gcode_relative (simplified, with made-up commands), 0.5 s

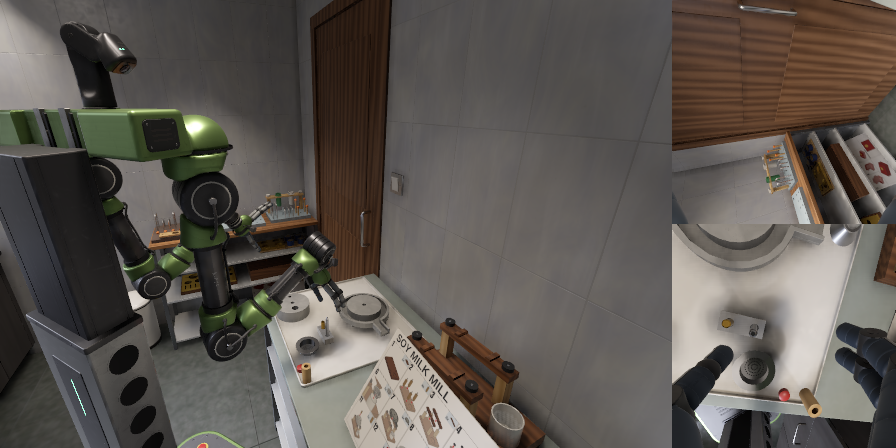R 398 -356 186, 16 -28 -95, -35 -92 21, 87, tips 0 -53 146, 12 51 147, -12 52 147. L 599 58 311, 90 -28 -33, -30 14 -94, 126, tips 0 103 127, 12 -102 129, -12 -102 129. Base. Camera -381 -786 805, 83 43 -36, 46 -89 -1

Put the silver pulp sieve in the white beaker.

T1 G91 G1 X9.5 Y0.1 Z-5.4 A-17.8 B0.9 C27.2 S87.4
